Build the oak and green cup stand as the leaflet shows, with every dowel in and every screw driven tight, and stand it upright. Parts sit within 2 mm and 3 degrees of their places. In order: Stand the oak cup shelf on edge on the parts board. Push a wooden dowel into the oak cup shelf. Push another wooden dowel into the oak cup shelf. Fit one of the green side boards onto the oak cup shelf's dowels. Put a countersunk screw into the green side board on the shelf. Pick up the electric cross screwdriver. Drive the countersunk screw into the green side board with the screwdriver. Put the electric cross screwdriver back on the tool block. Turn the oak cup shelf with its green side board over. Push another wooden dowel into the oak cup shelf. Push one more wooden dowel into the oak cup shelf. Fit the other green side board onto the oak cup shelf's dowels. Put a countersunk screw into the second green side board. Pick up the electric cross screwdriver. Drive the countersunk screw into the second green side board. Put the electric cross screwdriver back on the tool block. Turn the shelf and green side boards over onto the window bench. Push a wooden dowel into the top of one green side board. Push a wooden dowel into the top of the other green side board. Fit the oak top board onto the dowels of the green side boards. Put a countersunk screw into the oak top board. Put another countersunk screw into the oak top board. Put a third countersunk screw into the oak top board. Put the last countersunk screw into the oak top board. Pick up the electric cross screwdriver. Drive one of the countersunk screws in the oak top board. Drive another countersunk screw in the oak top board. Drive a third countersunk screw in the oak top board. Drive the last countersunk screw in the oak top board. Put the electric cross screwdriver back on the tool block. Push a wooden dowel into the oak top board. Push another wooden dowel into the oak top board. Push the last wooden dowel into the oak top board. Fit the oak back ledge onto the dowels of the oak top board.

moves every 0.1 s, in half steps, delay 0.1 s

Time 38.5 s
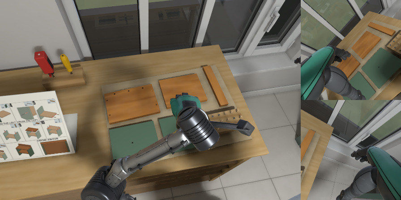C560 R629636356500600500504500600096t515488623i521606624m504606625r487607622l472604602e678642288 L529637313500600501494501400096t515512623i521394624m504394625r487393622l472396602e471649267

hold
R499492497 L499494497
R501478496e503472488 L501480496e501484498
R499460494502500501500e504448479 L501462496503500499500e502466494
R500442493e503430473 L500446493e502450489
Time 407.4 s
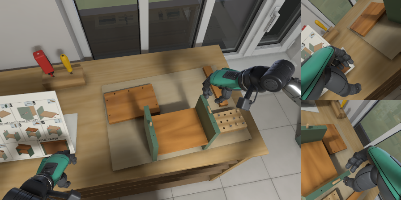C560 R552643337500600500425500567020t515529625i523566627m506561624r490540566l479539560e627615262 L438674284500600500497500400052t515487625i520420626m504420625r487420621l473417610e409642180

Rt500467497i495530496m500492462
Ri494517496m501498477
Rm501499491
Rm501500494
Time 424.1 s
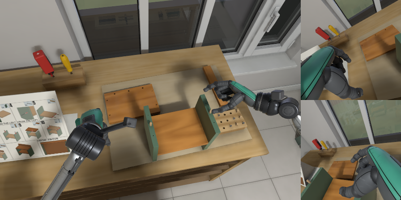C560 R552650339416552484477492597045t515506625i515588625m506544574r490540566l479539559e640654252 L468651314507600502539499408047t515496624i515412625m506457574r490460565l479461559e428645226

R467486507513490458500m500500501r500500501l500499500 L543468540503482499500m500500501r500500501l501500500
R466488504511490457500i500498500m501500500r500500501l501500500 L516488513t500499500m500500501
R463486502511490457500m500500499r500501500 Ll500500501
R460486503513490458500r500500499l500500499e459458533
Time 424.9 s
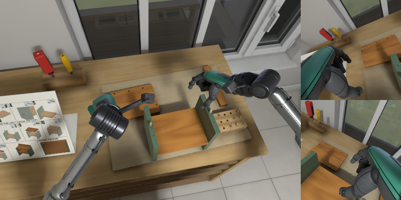C560 R539647341463592488458495591045t515505625i515586625m506544573r490540565l479539558e622640267 L475646321507600504549500413045t515494624i515412626m506457574r490460566l478461560e438639236

R462490504512490460500t500501500
R465492503512490463500
R477494502509494475500
R493498500
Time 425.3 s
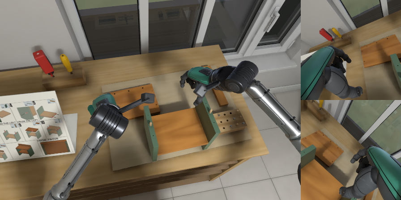C560 R533646342491599495451500587044t515506624i515587625m506543574r490540566l479539559e610632272 L475646321507600504549500413045t515494624i515412626m506457574r490460566l478461560e438639236

hold
hold
hold
hold
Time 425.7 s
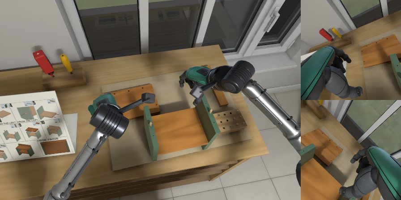C560 R533646343492600496451500587044t515506625i515587625m506543574r490540566l479539559e608631273 L476646321507600504549500413045t515494624i515412626m506457574r490460566l478461560e438639236

R498500499 L497500498
R498500499
R498500499
hold
hold
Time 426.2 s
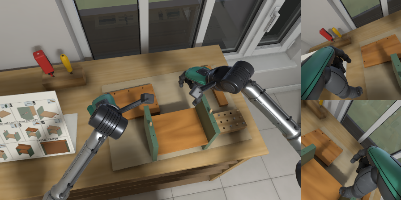C560 R532646342492600496451500587044t515506625i515587625m506543574r490540566l479539559e608631273 L475646321507600504549500413045t515494624i515412626m506457574r490460566l478461560e438639236

B501503499
B505510494
B512520487
L492502502 B520530480
B526540474
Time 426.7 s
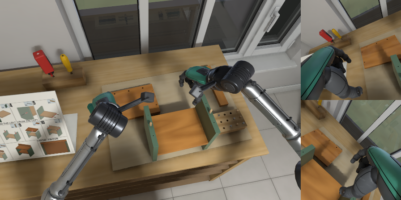C560 R532646343492600496453499588044t515506625i515587625m506543574r490540566l479539559e606631273 L474645323507600505547501412045t515494624i515412626m506457574r490460566l478461560e435639239

B530547469
B534552466
B536555464
B536556463
